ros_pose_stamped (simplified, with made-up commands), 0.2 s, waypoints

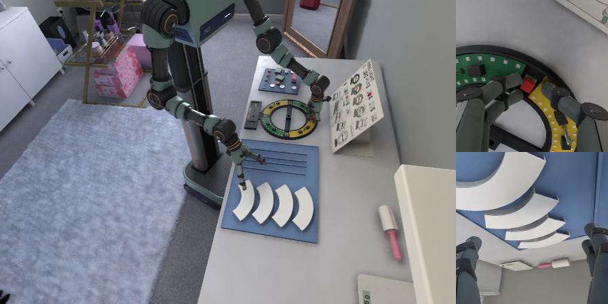R 470 -290 137, 55 0 -83, 0 100 0, 126, tips 0 -75 146, 12 74 147, -12 74 147. L 501 246 27, -4 8 -100, 78 -63 -8, 23, tips 0 20 145, 12 -21 146, -12 -19 146. Base. Camera 845 -866 1121, -42 48 -77, 81 58 -8
right_pose: {position: {x: 0.4703, y: -0.2903, z: 0.1368}, orientation: {x: -0.001, y: 0.958, z: -0.001, w: 0.288}}
right_gripper: {position: 0.1261}
right_thumb: {thumb_x: 0.0000, thumb_y: -0.0749, thumb_z: 0.1456}
right_index: {index_x: 0.0115, index_y: 0.0737, index_z: 0.1467}
right_middle: {middle_x: -0.0115, middle_y: 0.0737, middle_z: 0.1467}
left_pose: {position: {x: 0.5015, y: 0.2462, z: 0.0271}, orientation: {x: -0.902, y: -0.430, z: 0.001, w: 0.046}}
left_gripper: {position: 0.0231}
left_thumb: {thumb_x: 0.0000, thumb_y: 0.0204, thumb_z: 0.1447}
left_index: {index_x: 0.0115, index_y: -0.0209, index_z: 0.1464}
left_middle: {middle_x: -0.0115, middle_y: -0.0187, middle_z: 0.1458}
base: {forward: 0.0000, left: 0.0000, turn_left: 0.000}

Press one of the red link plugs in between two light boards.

right_pose: {position: {x: 0.4705, y: -0.2905, z: 0.1366}, orientation: {x: -0.001, y: 0.958, z: -0.001, w: 0.288}}
right_index: {index_x: 0.0115, index_y: 0.0736, index_z: 0.1468}
right_middle: {middle_x: -0.0115, middle_y: 0.0736, middle_z: 0.1468}
left_pose: {position: {x: 0.5004, y: 0.2462, z: 0.0355}, orientation: {x: -0.902, y: -0.430, z: 0.002, w: 0.046}}
left_gripper: {position: 0.0289}
left_thumb: {thumb_x: 0.0000, thumb_y: 0.0231, thumb_z: 0.1456}
left_index: {index_x: 0.0115, index_y: -0.0233, index_z: 0.1469}
left_middle: {middle_x: -0.0115, middle_y: -0.0223, middle_z: 0.1467}
